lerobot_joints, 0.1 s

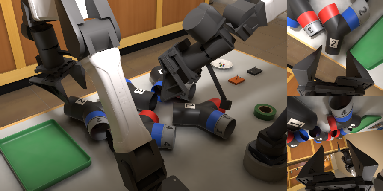R joints 76 10 101 25 117 34, 223 125 137, 59 48 -64, -56 82 10, 75. L joints -7 33 71 80 82 22, 422 305 91, -4 -15 -99, -50 86 -11, 75. Camera -314 537 545, 72 -45 -53, -53 -85 0
{"right_j1.pos": 76.1, "right_j2.pos": 9.8, "right_j3.pos": 101.2, "right_j4.pos": 25.4, "right_j5.pos": 117.4, "right_j6.pos": 33.6, "right_grip.pos": 100, "left_j1.pos": -7.3, "left_j2.pos": 32.7, "left_j3.pos": 70.7, "left_j4.pos": 80.0, "left_j5.pos": 81.9, "left_j6.pos": 22.2, "left_grip.pos": 100}

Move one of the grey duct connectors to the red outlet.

{"right_j1.pos": 76.1, "right_j2.pos": 9.8, "right_j3.pos": 101.2, "right_j4.pos": 25.4, "right_j5.pos": 117.4, "right_j6.pos": 33.6, "right_grip.pos": 100, "left_j1.pos": -7.0, "left_j2.pos": 33.2, "left_j3.pos": 74.3, "left_j4.pos": 76.3, "left_j5.pos": 81.7, "left_j6.pos": 22.8, "left_grip.pos": 100}
